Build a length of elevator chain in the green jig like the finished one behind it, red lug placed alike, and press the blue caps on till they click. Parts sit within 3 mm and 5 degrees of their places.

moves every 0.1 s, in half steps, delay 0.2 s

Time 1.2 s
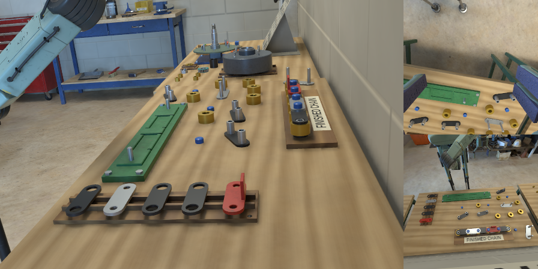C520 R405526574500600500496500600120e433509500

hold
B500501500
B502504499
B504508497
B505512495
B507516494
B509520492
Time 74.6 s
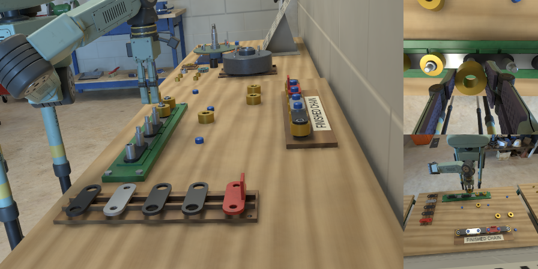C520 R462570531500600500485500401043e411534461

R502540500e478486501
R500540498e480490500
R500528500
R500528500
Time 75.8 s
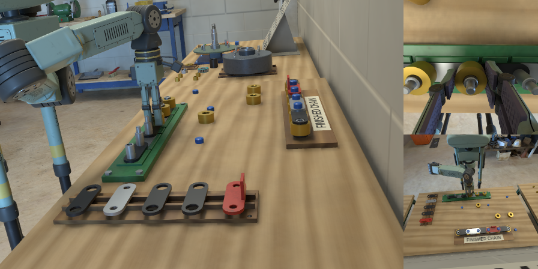C520 R463585531500600500485500401043e408535460

hold
hold
hold
hold
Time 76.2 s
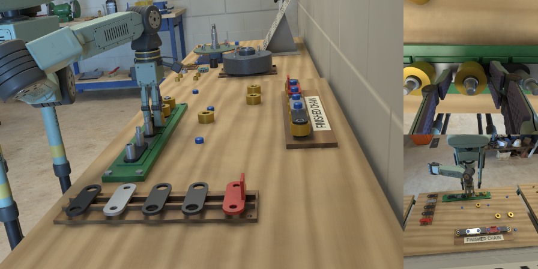C520 R463585531500600500485500401056e408535460

R500484500
R500456500
R508438510
R527434529
R548454551
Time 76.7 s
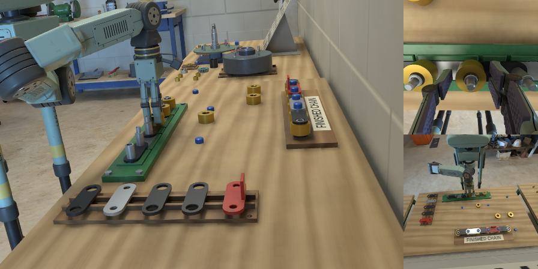C520 R463581531500600500485500401056e407534461

R566480570
R577500580e617486548
R579510581e624512551
R579512581e613510557
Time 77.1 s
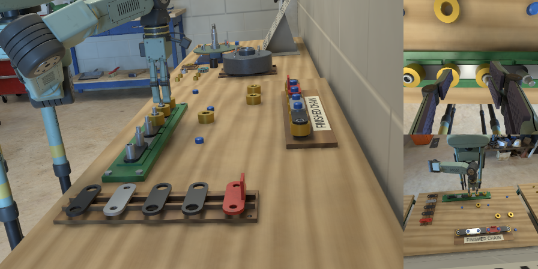C520 R471572540500600500485500401056e420525467

R577512582e596496565
R577512583e587490571
R580512585e591514572
R579512581e590530575
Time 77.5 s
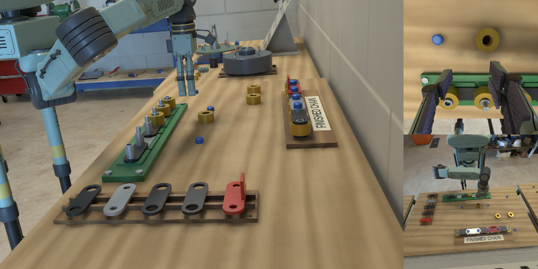C520 R487574556499600500485500401056e443525479

R579514583e582530578
R579514581e569516583
R579512581
R579512583
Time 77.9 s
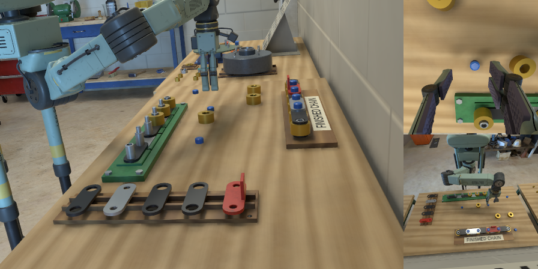C520 R505576575499600500485500401056e464529499

R579514583
R579514583
R579512581
R574512576
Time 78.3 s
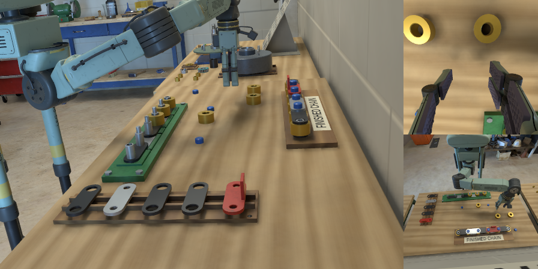C520 R521578592499600500485500401056e474531519

R563510562
R541508540
R520506518
R507504503
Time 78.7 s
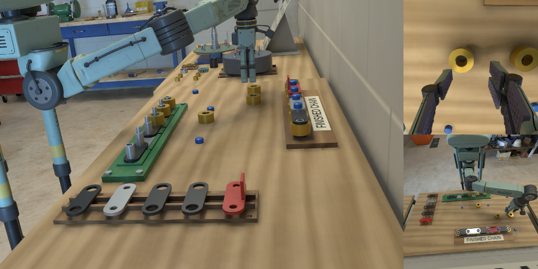C520 R534580607499600500485500401056e479534538

hold
hold
R500526500
R500550500
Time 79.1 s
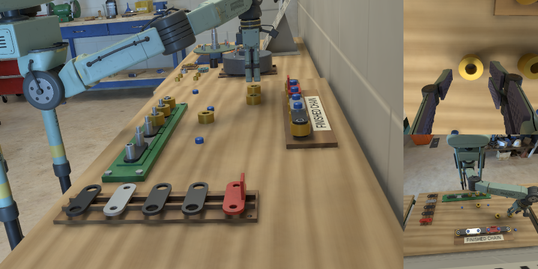C520 R536581608500600500485500401056e479534539

R500556498
R500542498
R500524500
hold
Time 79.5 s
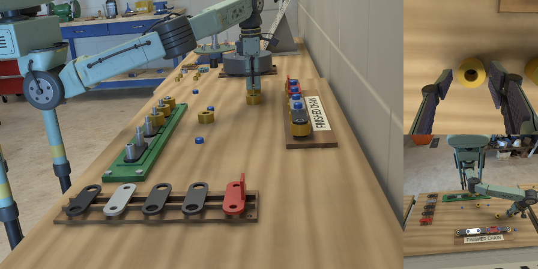C520 R536588608500600500485500401056e480537537

hold
hold
R500500500500500500476
hold
hold
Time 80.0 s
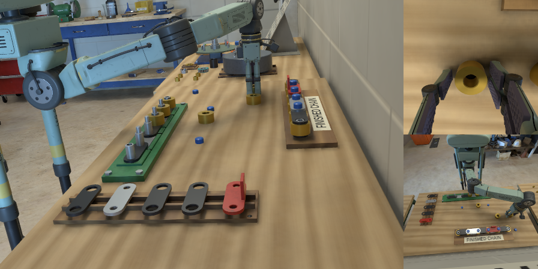C520 R536591608500600500485500401056e480539536

hold
hold
hold
hold
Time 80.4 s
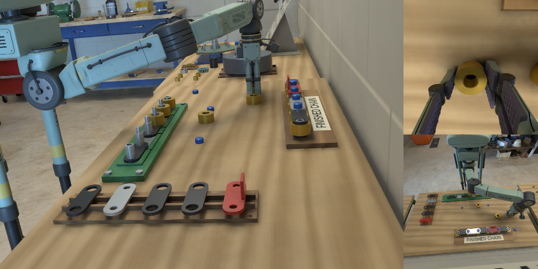C520 R536591608500600500485500401043e480539536

hold
R497486495
R489464486
R472450467
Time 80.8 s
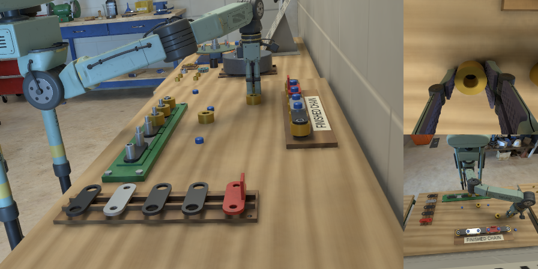C520 R536591608500600500485500401043e480538536

R452452441
R440464421
R434474414
R429482411e457488397
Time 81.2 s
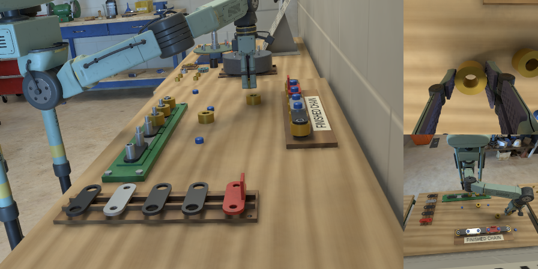C520 R529583599501600500485500401043e476532523

R428484411e454496400
R429486411e447492405
R430484413e442490410
R430484413
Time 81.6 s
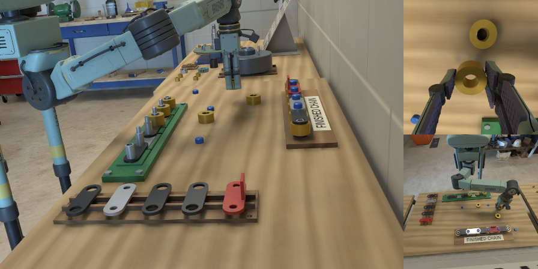C520 R516579584501600500485500401043e469531507

R430484413
R432486412
R429484411
R432484414
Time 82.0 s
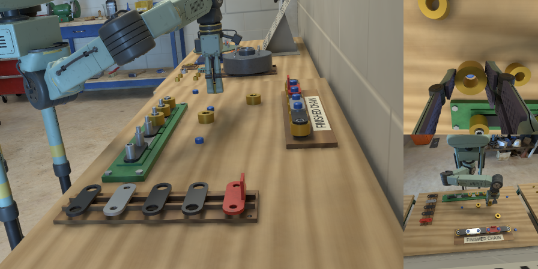C520 R500576564501600500485500401043e452529485

R429484411
R430486413e413522437
R429486411
R432484412e393508450
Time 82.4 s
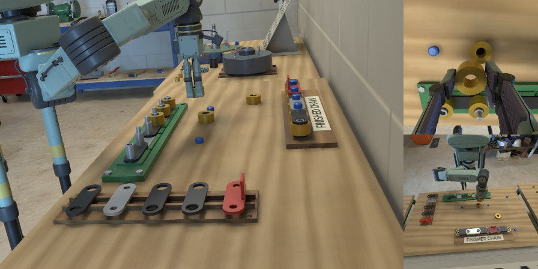C520 R488573548501600500485500401043e439530474

R429484411e377490459
R429484411e374496466
R429486411e366496476
R437492419e378502484
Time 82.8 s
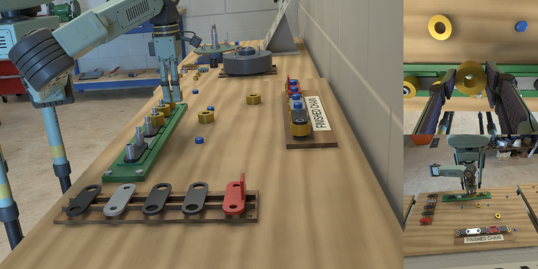C520 R474571531501600500485500401043e417532464

R450502437e397494496
R466506458e425488504
R483504479e462488506
Re490494502
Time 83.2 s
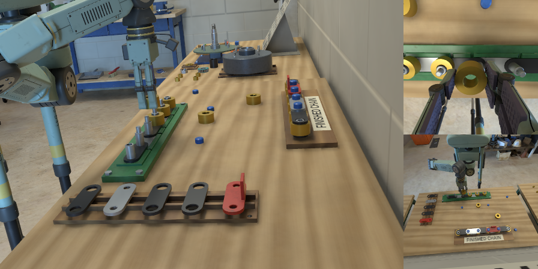C520 R460570514500600500485500401043e389531460

hold
hold
R502520500
R502538500
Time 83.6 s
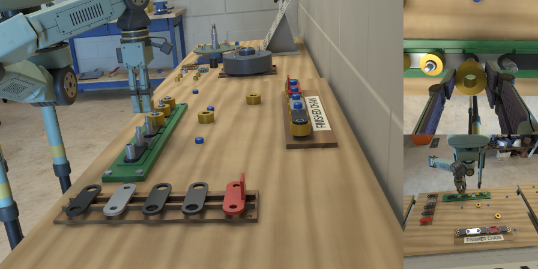C520 R459570512500600500485500401043e388531461

R500540500
R500530500
R500528500
R500532500
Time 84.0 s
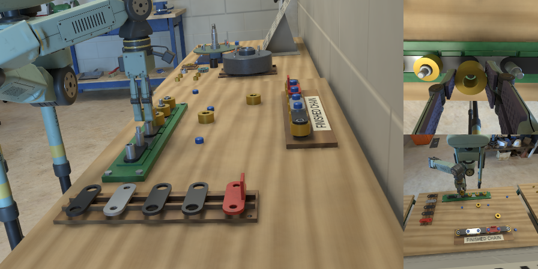C520 R460577512500600500485500401043e388534460

R500534500
R500530500
R498518500
hold
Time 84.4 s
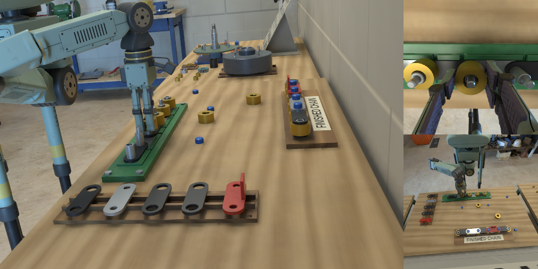C520 R460584512500600500485500401043e388537459

R500500500
hold
R500502500500500500513
hold
hold
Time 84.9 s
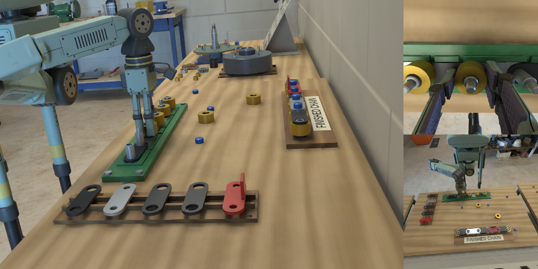C520 R459585512500600500485500401043e388537459

hold
hold
hold
R500494500
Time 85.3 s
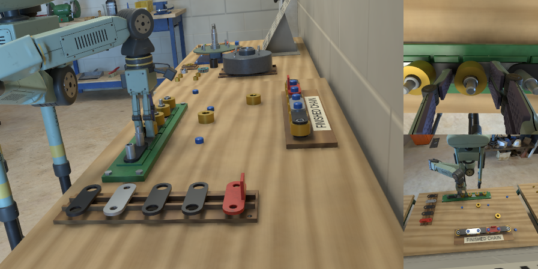C520 R459585512500600500485500401056e388537459

R500470500
R503442503
R520430516
R538438535
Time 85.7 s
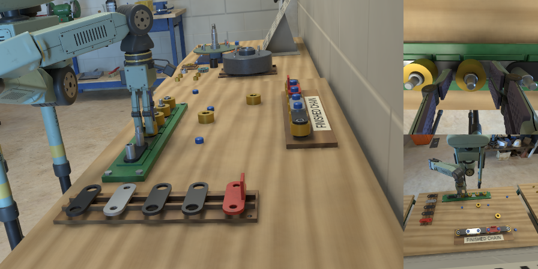C520 R459581512500600500485500401056e388536459

R561468556500500500500
R577500571
R586522577e625492522
R584530576e630516523
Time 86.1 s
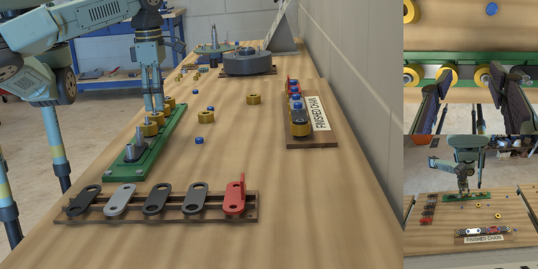C520 R468571521500600500485500401056e398527462

R582532578e623516531
R582532576e609504542
R572526566
R556522551
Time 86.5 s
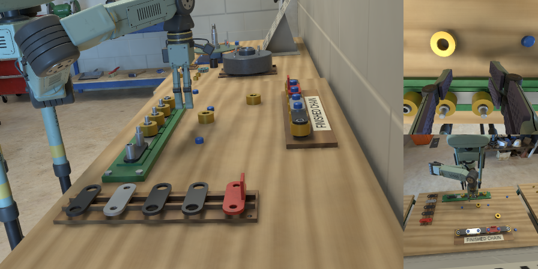C520 R485577536499600500485500401056e423527468

R531512528
hold
hold
hold
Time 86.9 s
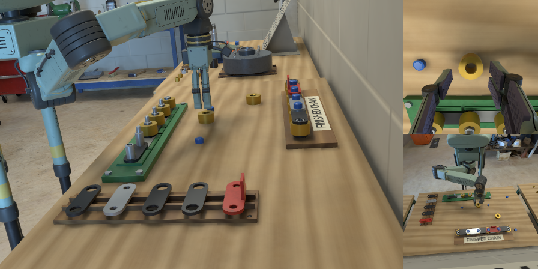C520 R495581545499600500485500401056e438526475

hold
R500526500
R500550498
R500556498
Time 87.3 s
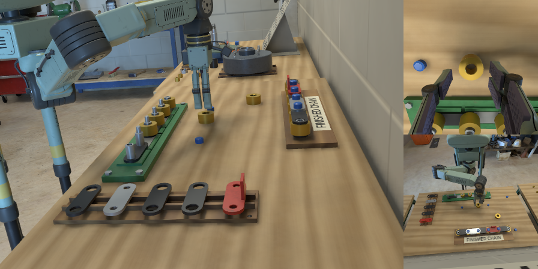C520 R495581545500600500485500401056e438526475

R500542500
R500522500
R500508500
hold
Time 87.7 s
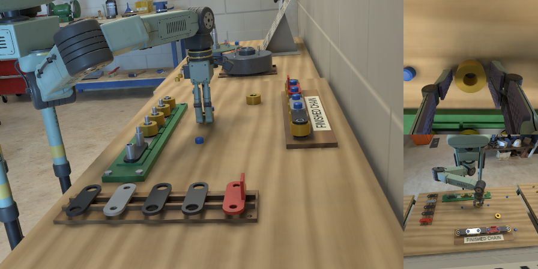C520 R495591545500600500485500401056e439530474

hold
R500500500500500500476
hold
hold
hold
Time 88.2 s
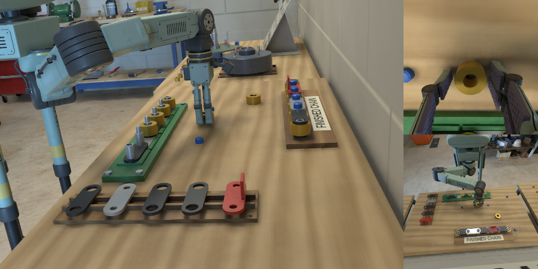C520 R495591545500600500485500401052e439530474

hold
hold
hold
hold
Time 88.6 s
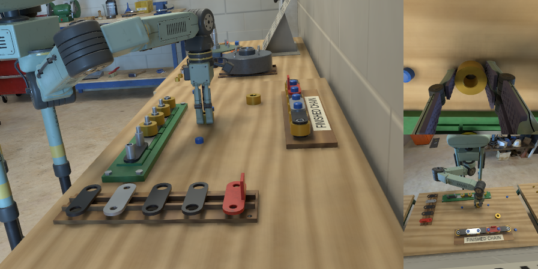C520 R495591545500600500485500401043e439530474

R497486497
R489464488
R474444467
R456442440
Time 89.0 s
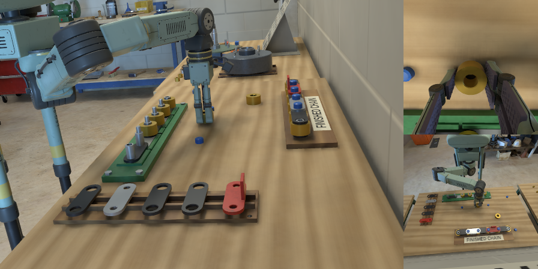C520 R495590544500600500485500401043e438530474

R442450422
R436460414
R436466414e401516460
R434468412
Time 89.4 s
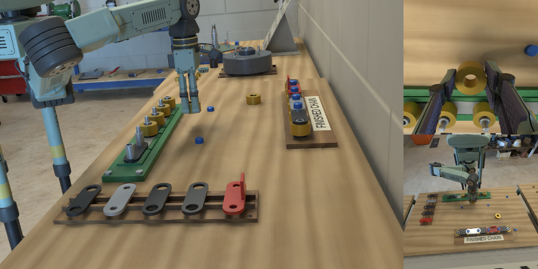C520 R485579532501600500485500401043e425527468

R433468410
R431468411
R433468410e390508493
R433472408e384496505
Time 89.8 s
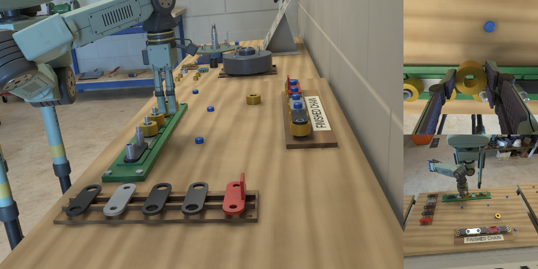C520 R470572512501600500485501401043e399532460

R439486419e398496510
R451504437e415492514
R471514461e446490514
R488508482e475492507
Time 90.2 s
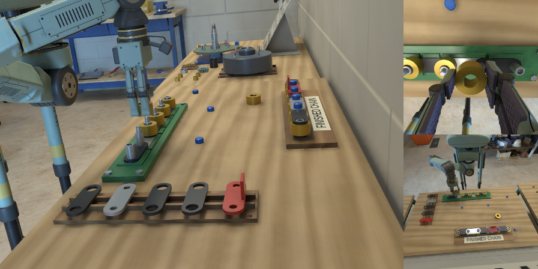C520 R459568497501600501485501401043e382532461

Re495496503
hold
hold
R502520500
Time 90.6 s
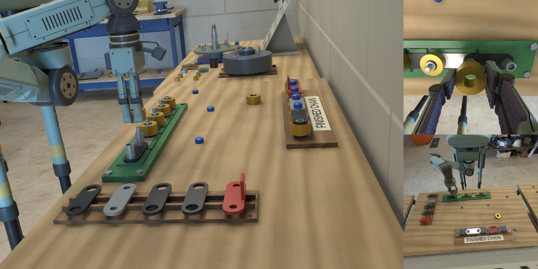C520 R456570493500600500485500401043e374531463

R502540500
R500542500
R500530500
R500526500
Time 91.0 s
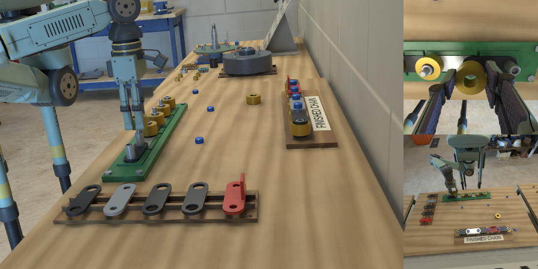C520 R457575493500600500485500401043e374533462

R500532500
R500534500
R500530500
R500518500
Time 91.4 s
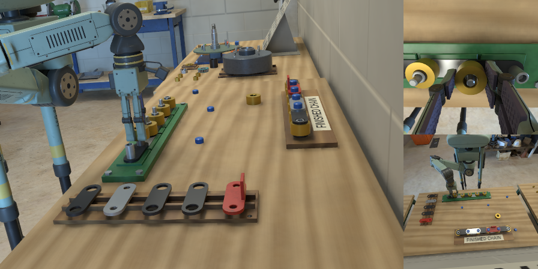C520 R457582493500600500485500401043e374536461

hold
hold
R500502500500500500513
hold
hold
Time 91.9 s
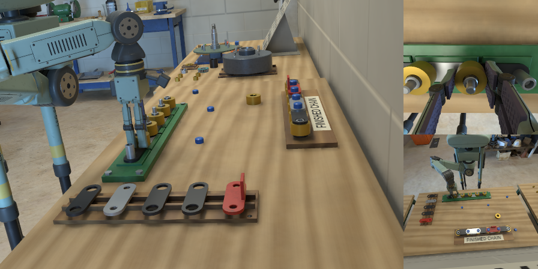C520 R457585493500600500485500401043e373538461

hold
hold
hold
R500482500
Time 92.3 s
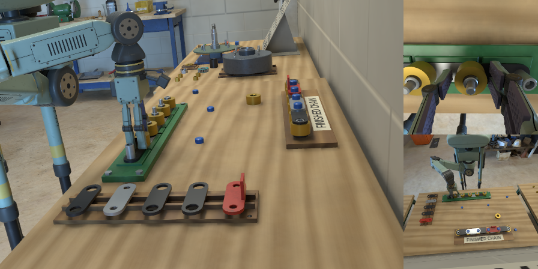C520 R457585493500600500485500401056e373538461

R500452500
R511434514
R530436536500498500500
R554456562500496500500
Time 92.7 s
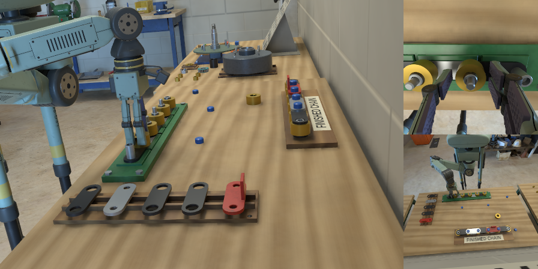C520 R457579493500600500485500401056e375534462

R570482579500494500500
R579502589500494500500
R579510591500494500500e624488508
R579512591e631508508
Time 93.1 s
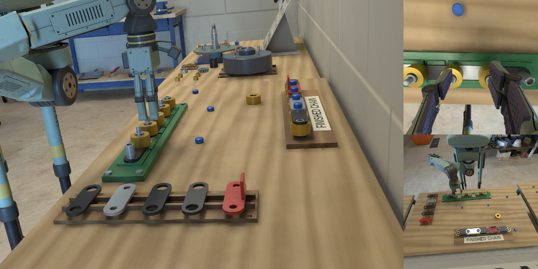C520 R466572504500600500487500401056e388527462

R581512591502496498500e629504521
R579512589502494498500e623510529
R579512591500494498500e627520536
R581514591500494500500e621516547
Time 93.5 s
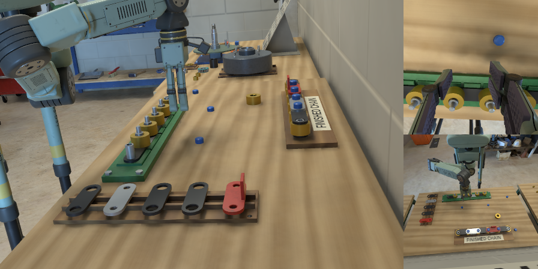C520 R484574525500600500491500400056e420525467

R581512589e607502559
R579510591502496498500
R579512591502494498500
R581512591502494498500
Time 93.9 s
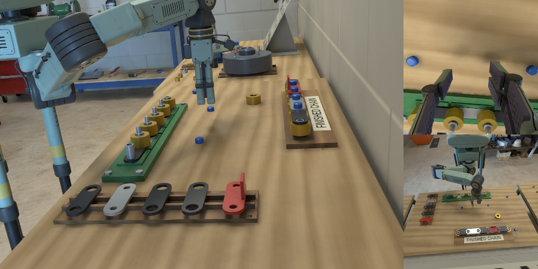C520 R499576541499600500495500400056e438527475

R581512589500494498500
R581512589500494498500
R581512591502494498500
R575512580502496498500
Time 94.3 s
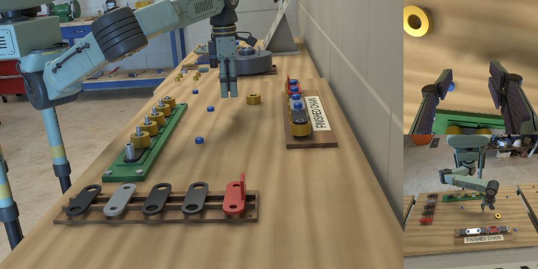C520 R514578559499600500498500400056e457527491

R564510568502496498500
R543508546
R521504520
hold
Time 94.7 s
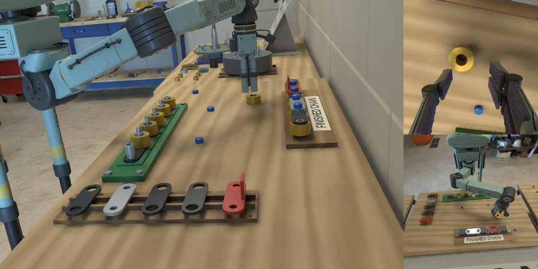C520 R529580577499600500502500400056e470530509

R501500496500500498500
R502500498
R502514500
R500538500
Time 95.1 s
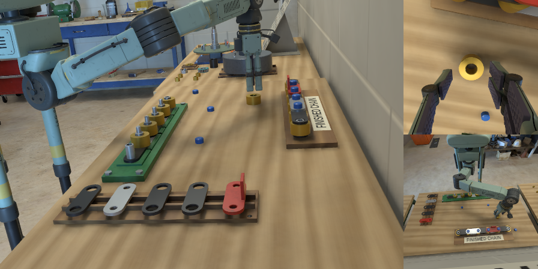C520 R532581579500600500502500400056e471530512

R500554498
R500550498
R500532500
hold
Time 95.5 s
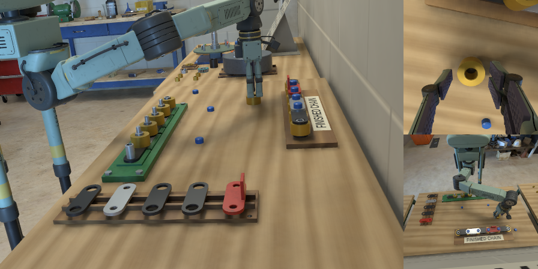C520 R532588579500600500502500400056e472534511

hold
hold
R500500500500500500476
hold
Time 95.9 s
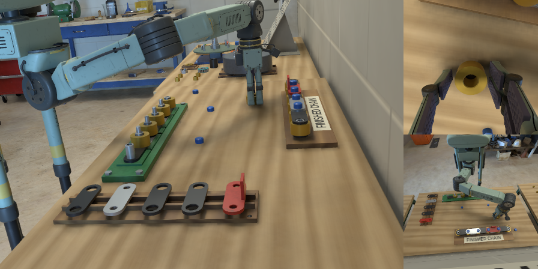C520 R532591579500600500502500400056e472535511

hold
hold
hold
hold
